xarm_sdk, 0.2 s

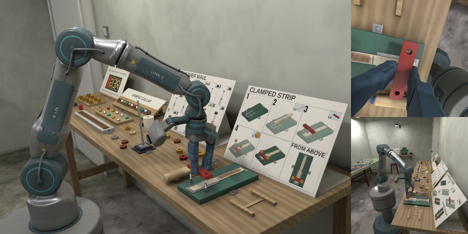R 378 -323 907, -9 2 -100, -95 29 10, 25. Camera -395 -1073 1434, 65 69 -30, 71 -70 -9
arm.set_servo_cartesian([378.3, -323.2, 906.8, 174.5, -0.2, -107.0])
arm.set_gripper_position(237)

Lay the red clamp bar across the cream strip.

arm.set_servo_cartesian([375.6, -315.1, 892.2, 174.4, 0.3, -103.0])
arm.set_gripper_position(140)
